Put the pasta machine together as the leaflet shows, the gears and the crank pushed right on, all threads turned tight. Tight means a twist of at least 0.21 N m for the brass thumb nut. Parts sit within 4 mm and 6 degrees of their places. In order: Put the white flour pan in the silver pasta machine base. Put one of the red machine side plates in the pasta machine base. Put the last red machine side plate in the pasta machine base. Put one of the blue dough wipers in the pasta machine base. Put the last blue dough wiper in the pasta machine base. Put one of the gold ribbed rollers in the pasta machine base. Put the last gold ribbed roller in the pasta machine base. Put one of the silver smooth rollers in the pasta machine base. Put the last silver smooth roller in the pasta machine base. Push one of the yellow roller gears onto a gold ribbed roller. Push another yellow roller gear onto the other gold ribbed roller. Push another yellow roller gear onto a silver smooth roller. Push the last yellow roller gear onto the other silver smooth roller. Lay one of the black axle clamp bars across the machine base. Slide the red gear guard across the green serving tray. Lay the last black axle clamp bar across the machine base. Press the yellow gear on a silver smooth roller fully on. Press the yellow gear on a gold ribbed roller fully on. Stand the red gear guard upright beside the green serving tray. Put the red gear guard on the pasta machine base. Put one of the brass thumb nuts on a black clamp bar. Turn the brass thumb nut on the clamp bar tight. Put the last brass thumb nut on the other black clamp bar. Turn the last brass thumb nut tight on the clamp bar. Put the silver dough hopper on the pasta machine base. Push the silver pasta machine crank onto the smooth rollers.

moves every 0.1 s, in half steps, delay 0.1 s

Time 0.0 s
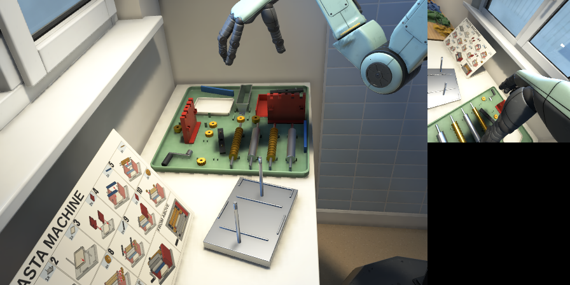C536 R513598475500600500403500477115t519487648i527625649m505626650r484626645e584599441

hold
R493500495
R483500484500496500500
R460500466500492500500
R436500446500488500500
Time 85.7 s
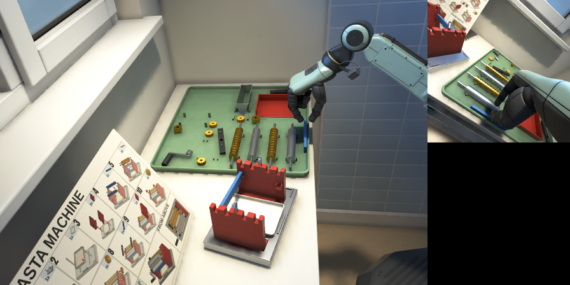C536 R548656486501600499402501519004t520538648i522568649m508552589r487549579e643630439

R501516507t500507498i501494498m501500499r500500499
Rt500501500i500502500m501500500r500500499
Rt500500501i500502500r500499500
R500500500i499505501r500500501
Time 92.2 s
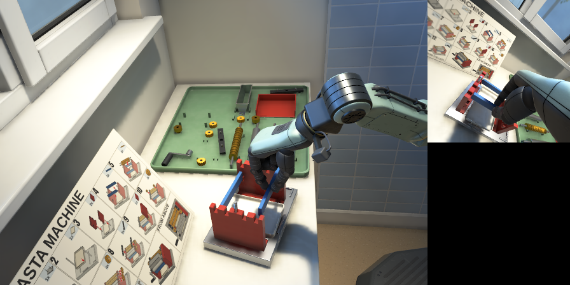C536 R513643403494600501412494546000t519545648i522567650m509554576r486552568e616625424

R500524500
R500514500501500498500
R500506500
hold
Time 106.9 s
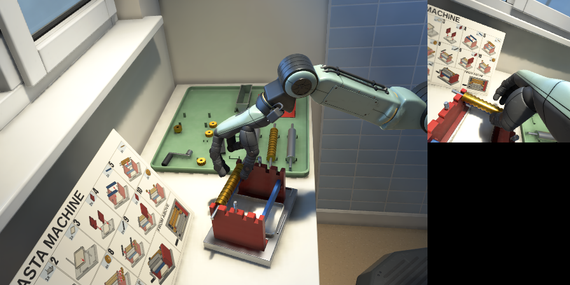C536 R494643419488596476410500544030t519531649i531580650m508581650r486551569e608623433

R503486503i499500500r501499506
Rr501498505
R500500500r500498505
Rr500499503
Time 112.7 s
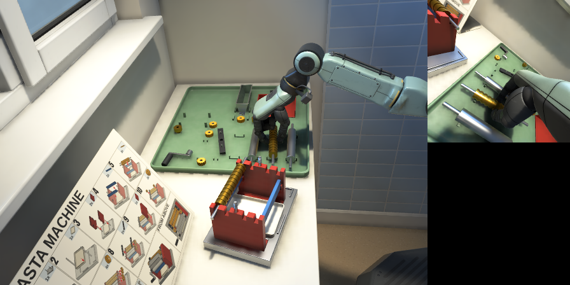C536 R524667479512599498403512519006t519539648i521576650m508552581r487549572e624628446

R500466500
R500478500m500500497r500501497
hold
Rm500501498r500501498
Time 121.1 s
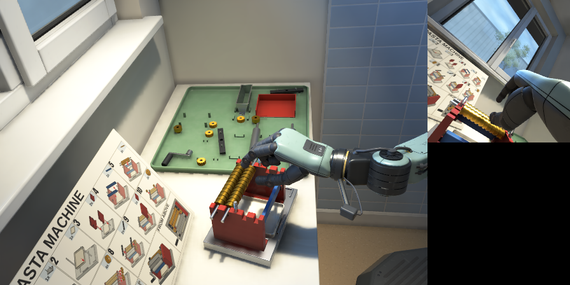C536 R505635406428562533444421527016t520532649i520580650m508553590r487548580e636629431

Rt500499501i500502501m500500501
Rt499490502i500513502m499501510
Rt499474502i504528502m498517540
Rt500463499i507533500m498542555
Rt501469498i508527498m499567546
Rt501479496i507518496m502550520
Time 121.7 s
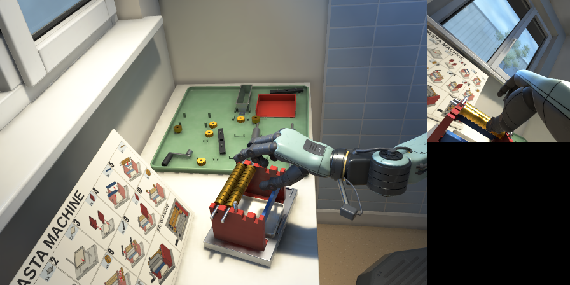C536 R505635406428562533444421527060t519508651i524607653m506567629r487548580e636629431

Rt500490498m503533503
Rm502514500
Rm501508500
Rm500503500
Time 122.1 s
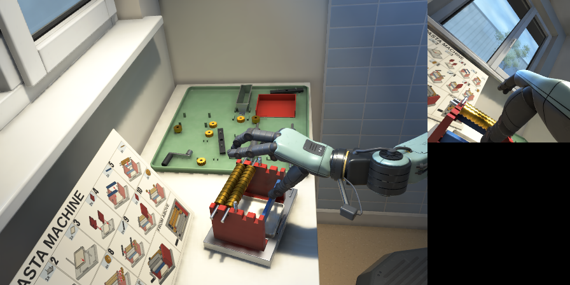C536 R505635406428562533444421527115t519487647i530620651m508623650r487548580e636629431

R501500503t500506501i501502499m500499499
R501494509499500497500t500509501i501499499m500495500
R501484518499498493500t500512501i501496499m500492500
R501472544497496486500t500511500i500495498m500490500
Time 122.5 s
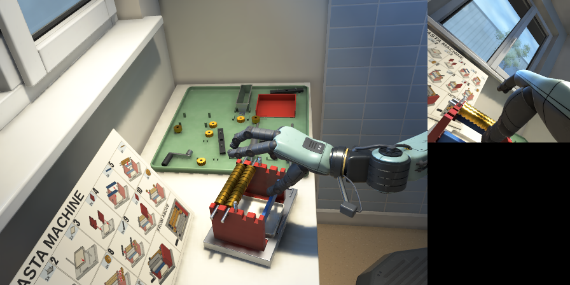C536 R505634407429563532443422527106t519494649i531616652m508623650r487548580e637629431

R502464570494494478500t500511500i500495498m500489500
R503472581491494475500t500511500i500495499m500489500
R505484582491494475500t500511500i500493500m500489500
R503496581492492473500t500511500i500490500m500489500
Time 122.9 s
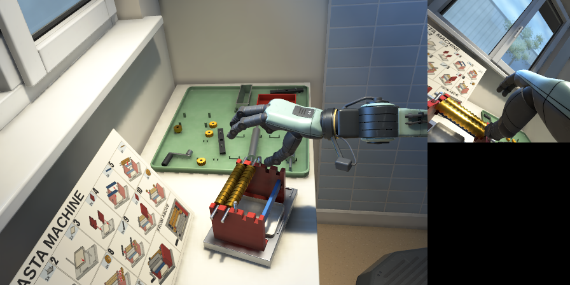C536 R506629422440576525430435528082t519508649i531610650m508609650r487548580e639630435

R502512585492492473500t500511500i500489500m500489500
R502528590492494473500t500510500i500489500m500489500
R502542594491494470500t500508500i500489500m500489500
R502548594491492468500t500508500i500489500m500489500
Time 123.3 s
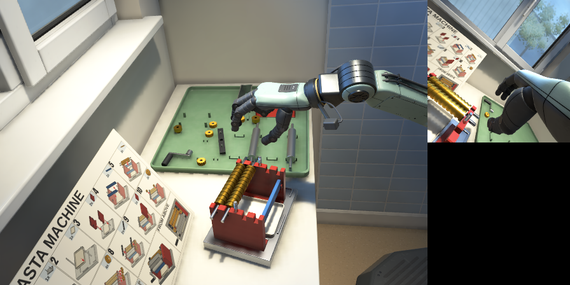C536 R507633441456588517416453527056t519521649i531596650m508595650r487548580e639630436

R501554598491492468500t500508500i500489500m500489500
R501558602490492466500t500508500i500489500m500495500
R502560605490492466500t500502500i500495500m500495500
R501560602490492468500t500503500i500496500m500496500
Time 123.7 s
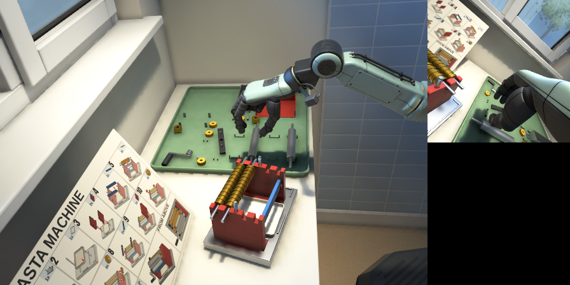C536 R508646464480598507405478524034t519530649i531583650m508584650r487548580e630629440

R501558587492492473500t501506499i500496499m500495499r500500499
R501552565494494478500t500501500i500498500m500499500r500500501
R503542540497498486500t500503500i500498500m500498500r499500500
R501526518500500494500t500498500i500501500m500501500r500500501
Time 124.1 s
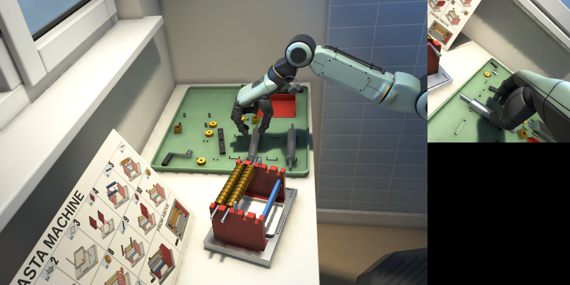C536 R510659481499600500402499519027t520533648i531579650m508580650r487548580e618626448

R500512504t500499500i500501500
R500504500m500501500
hold
hold
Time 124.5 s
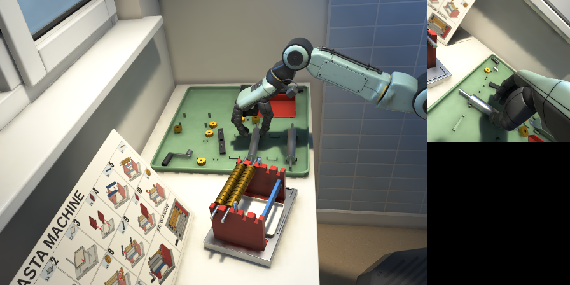C536 R510662482500600500402500519029t520532648i531580650m508580650r487548580e617625449

hold
hold
R500512500
R500524500
R500538500
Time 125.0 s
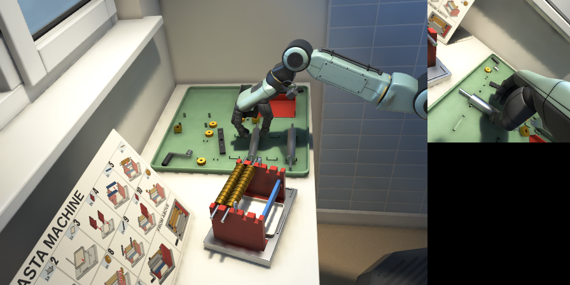C536 R510664482500600501402500519029t520532648i531580650m508580650r487548580e617625449

R500544500t500501500i500499500m500499500
R500534500t500505500i500495500m500495500
R500518500
Rt500504500i500495500m500495500
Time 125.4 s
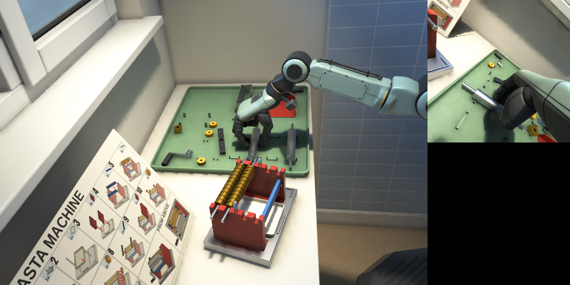C536 R510671482501600500402500519024t520535649i531578650m508578650r487548580e619626448

R503502499t500500499i500499500m500499500
Rt501509498i499496499m500496499r500500498
Rt502518494i499492497m499493496r500500496
Rt502524492i498489496m499490495
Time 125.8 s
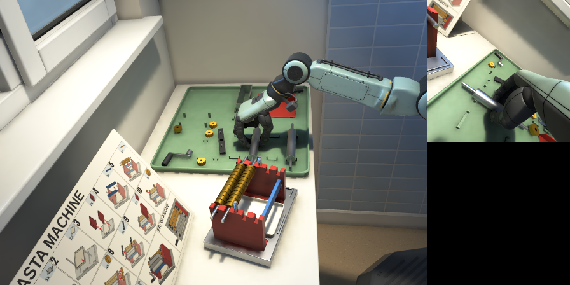C536 R510672482500600501402500519021t520536648i531576650m508576650r487548579e619626448

Rr500500496
R497494501t502522493i498489497m500490496r500500497
R497486501r500500497
R500468500r500500497
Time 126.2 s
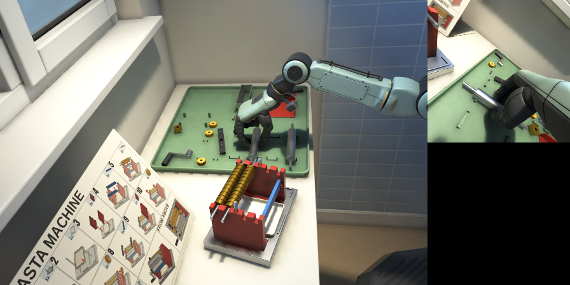C536 R510672482501600500402501519019t520537648i530576650m508576649r487549574e619626448

R500450500r500501497
R500450500
R500462500i499488496m499489496r500501497
R500480500
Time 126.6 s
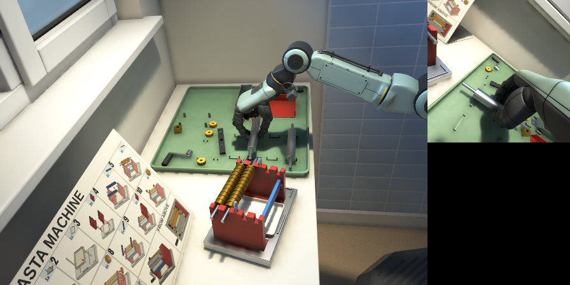C536 R510663482500600501402500519019t520538648i530576650m508576649r487549571e618626448

hold
Rr500501498
hold
R501494498
R499484491499500502500
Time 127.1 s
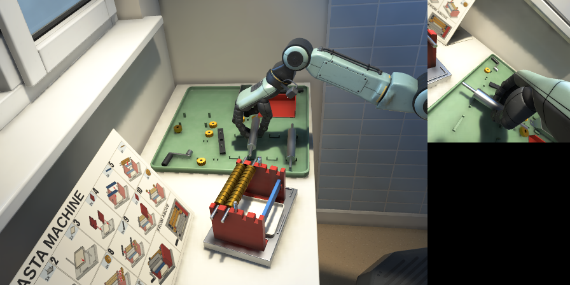C536 R510662482500600501402500519019t520537648i531575650m508576650r487551568e617625449

R499472482500502504500
R501450466502504505500
R502430449503504508500
R498418430503504510500
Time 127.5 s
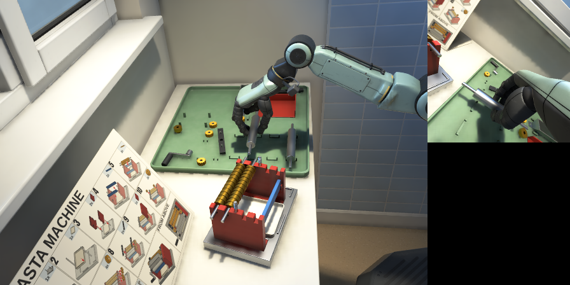C536 R509656478498600501402498521019t520537648i531575650m508576650r487551568e618626447

R499420418504506512500
R498430406505508515500
R498442395503508514500
R499454387504510517500
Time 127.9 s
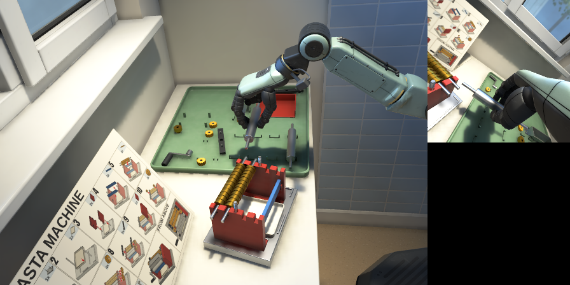C536 R509639460488599505404487525019t520537648i531575650m508575650r487551568e621627441

R498462384503510519500
R499472387504508517500
R498480389504508517500
R496490388504510517500
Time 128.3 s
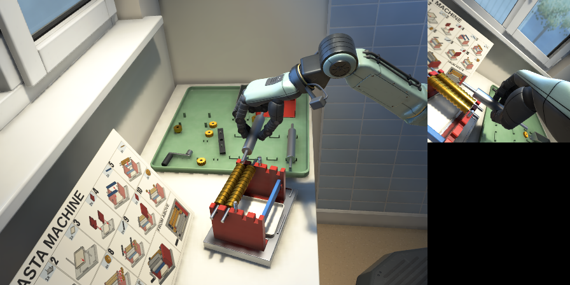C536 R508631435476597510409474532019t520537648i531575650m508575650r487551568e624628434

R497498386504510517500
R499514402504506517500
R500534426504504512500
R501548460500504506500
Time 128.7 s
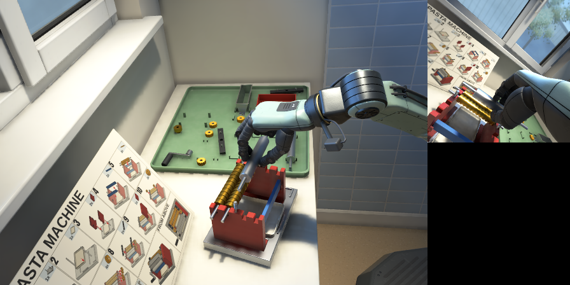C536 R506632411464592515416461536019t520537648i531575650m508575650r487551568e625628428

R501548483498502504500
R501536498
R502518501
R502504501
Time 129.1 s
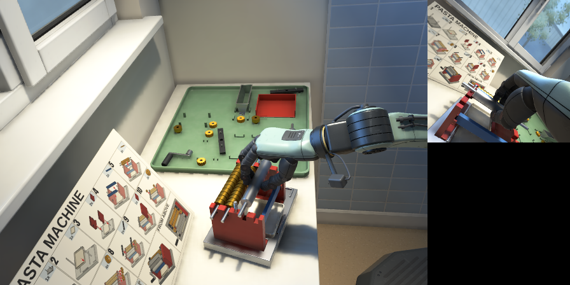C536 R506642406461591517418458538019t520537648i531575650m508575650r487551568e628628428

hold
R502498501
hold
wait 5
R501498498503500499500
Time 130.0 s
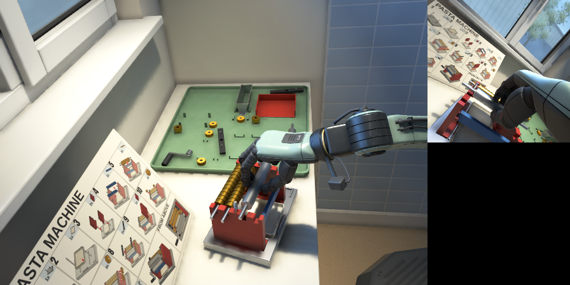C536 R506643406461591516418458538019t520537648i531575650m508575650r487551568e628628428

R502500496
R502504496503502499500
R503506499
R502506501
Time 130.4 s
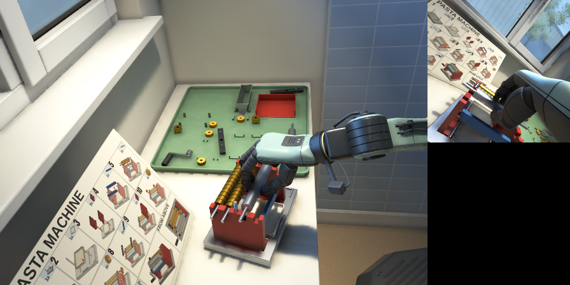C536 R506645405462591519418458538019t520537648i531575650m508575650r487551568e628628427

R502508501
R502508501
R502508501
R502508501
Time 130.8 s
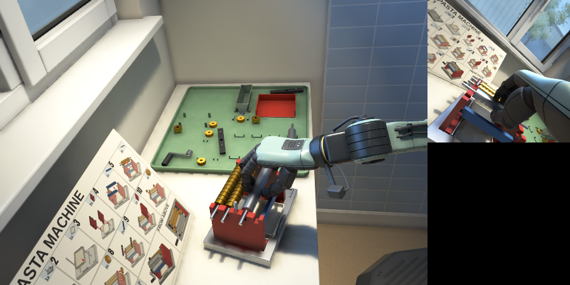C536 R506647405462591518418458538019t520537648i531575650m508575650r487551568e628628428

R502508501
R503504499
hold
hold
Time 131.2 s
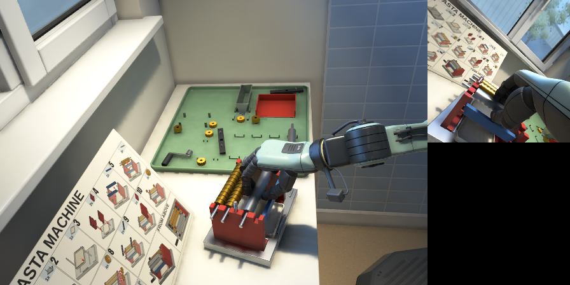C536 R506649405462591518418458538019t520537648i531575650m508575650r487551568e629628428

R500500500t502515496i499492498m500492497r500501500
Rt500504499i500498499m500498499r500501500
Rt500499500i500501500m500501500r500499500
Rr500499500
Rt500499500i500501500m500501500
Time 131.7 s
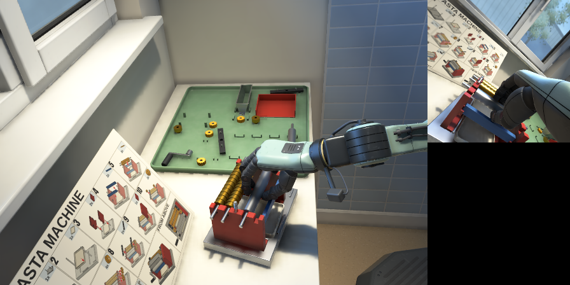C536 R506649405462591518418458538021t520536648i531576650m508576650r487551568e629628428

R503500499t500499500i500501500
R505496498t500497500i500502500m500502500
R507488499t500496500i500502500
R513472501t500496500m500502499
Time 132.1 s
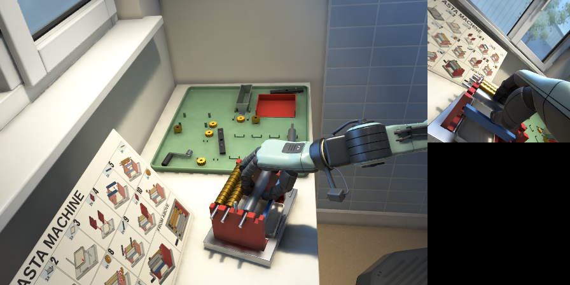C536 R507648405462591518418458538024t519536648i531578650m508578650r487550568e629628428

R519456508499498497500r500500502
R526448530499496493500m500501500r500499506
R532448559497494490500r500499508
R536460586495492485500t500500501r500499507
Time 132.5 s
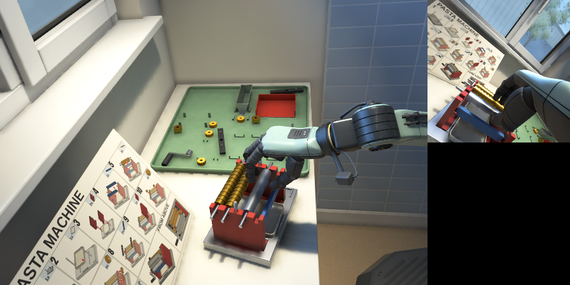C536 R512638410465592517415461536029t519532648i531580650m508580650r487550571e632629431

R537476604494492482500r500499506
R537498606494492482500
R534518601496492483500
R533532598495492485500r500500501
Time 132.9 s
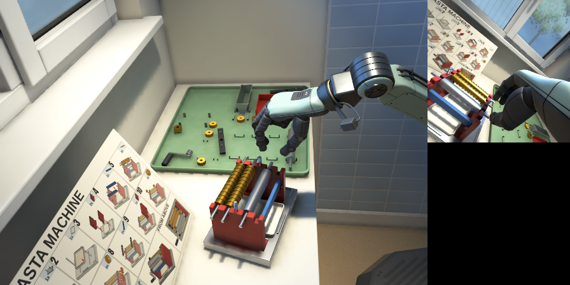C536 R519635429474596511410472532029t519532649i531580650m508580650r487548578e636630435

R532540595495492485500r500500501
R532546595496492483500
R530546595495492485500
R532548595495492485500
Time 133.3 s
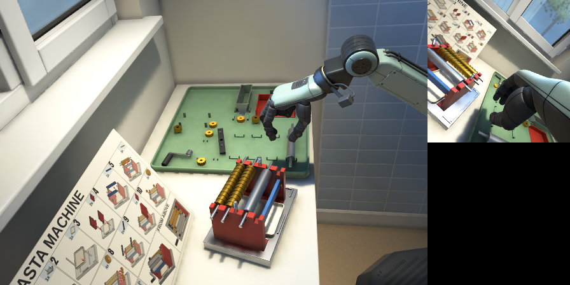C536 R527643450486599505405485527029t519532649i531580650m508580650r487548580e642630437

R532550595498492484500
R529550588497492486500
R524548568498494488500
R514538545499498493500
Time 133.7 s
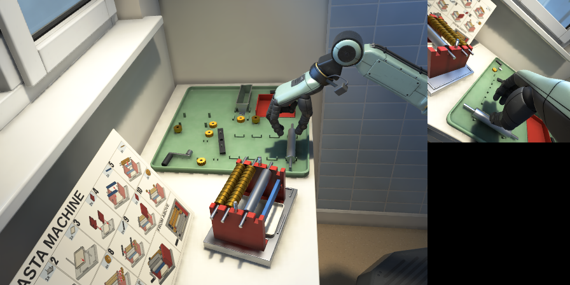C536 R534655471497600501402497520029t519532649i531580650m508580650r487548580e641630439

R507526520502500496500
R502514505
R502506501
R500502500500500500500
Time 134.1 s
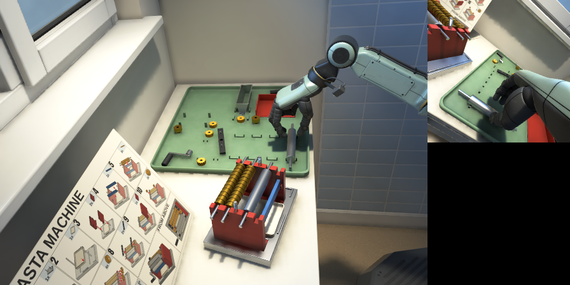C536 R537661477500600501402500519029t519532649i531580650m508580650r487548580e641630439

hold
hold
hold
R500510500
R500524500
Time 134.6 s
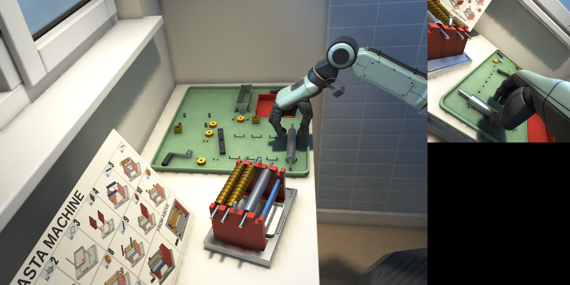C536 R537661477500600500402500519029t519532649i531580650m508580650r487548580e641630439

R501540498
R501546498t500503500i500498500m500498500
R501534498t500506500i500495500m500495500
R500518500i500495500m500495500
